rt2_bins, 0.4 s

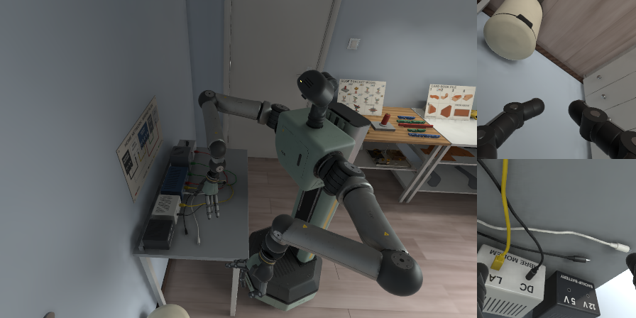R 511 -106 109, 35 5 -94, -20 98 -3, 126, tips 0 -75 145, 23 103 129, 0 73 147, -23 103 129. L 474 344 138, 42 11 -90, -26 97 -1, 22, tips 0 20 145, 23 -102 129, 0 -19 146, -23 -102 129. Base. Camera 683 653 1016, -33 -71 -63, -92 38 5

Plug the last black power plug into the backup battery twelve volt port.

0 143 139 124 122 140 179 51 128 138 127 128 128 128 128 117 128 128 128 128 128 128 128 128 128 128 210 128 128 128 128 128 128 128 128 128 128 128 128 128 128 128
